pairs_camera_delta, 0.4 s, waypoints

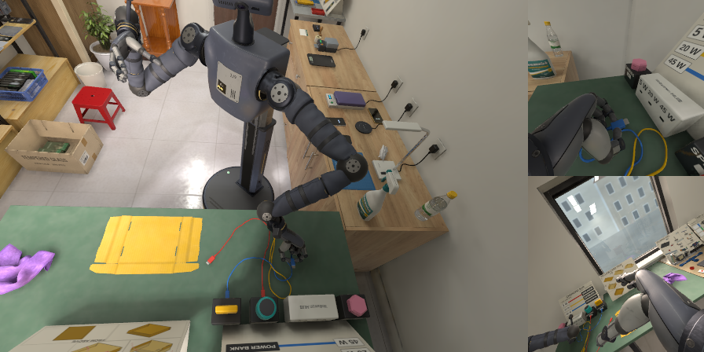R -367 -327 708, 69 72 3, -54 55 -64, 96, tips 15 -12 123, 21 106 124, 4 106 125, -13 107 122, -28 104 102. L 103 316 859, -7 96 27, -99 -3 -14, 4, tips 18 -33 107, 18 -59 108, 7 -45 62, -10 -43 55, -22 -42 51. Base. Camera 917, 13 -57 -81

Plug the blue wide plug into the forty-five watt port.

R: position x=+0 y=+1 z=+0 | L: position x=-3 y=+59 z=-16 rotation rx=+10.0 ry=+0.3 rz=+1.3 grip=-4 thumb thumb_x=+2 thumb_y=-10 thumb_z=-5 index index_x=+2 index_y=+10 index_z=-6 middle middle_x=+0 middle_y=+0 middle_z=+0 ring ring_x=+0 ring_y=+0 ring_z=+0 little little_x=+0 little_y=+0 little_z=+0 | base forward=+0 left=+0 turn_left=+0.0
